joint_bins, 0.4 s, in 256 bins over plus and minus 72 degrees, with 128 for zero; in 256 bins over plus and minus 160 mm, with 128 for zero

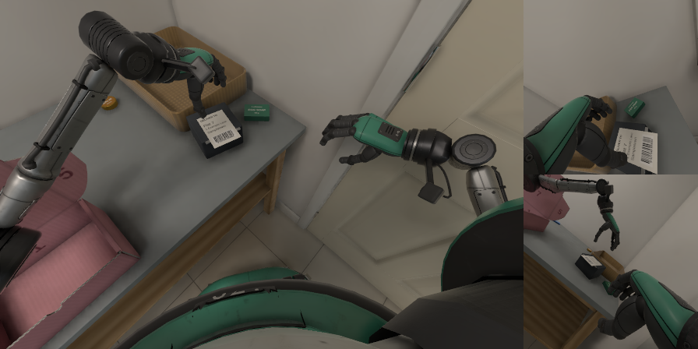R joints -24 26 29 131 87 -61 -52, 375 -249 896, 35 35 -87, 62 61 50, 49, tips 15 15 124, 21 79 125, 4 79 126, -13 79 121, -28 81 110. L joints 49 26 -42 112 37 -76 22, 525 9 960, 13 -13 -98, -83 54 -18, 77, tips 15 -1 124, 21 -93 126, 4 -93 125, -13 -93 122, -27 -94 108. Torso joints 250. Base. Camera 121 -15 1286, 49 -12 -86, -20 -98 2

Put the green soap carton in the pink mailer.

128 128 128 128 128 128 128 131 128 128 128 128 128 128 128 128 128 128 128 128 128 128 128 140 98 115 86 106 128 144 205 128 128 128 128 128 128 128 128 128 128 128 128 128 128 128 128 128 128 128
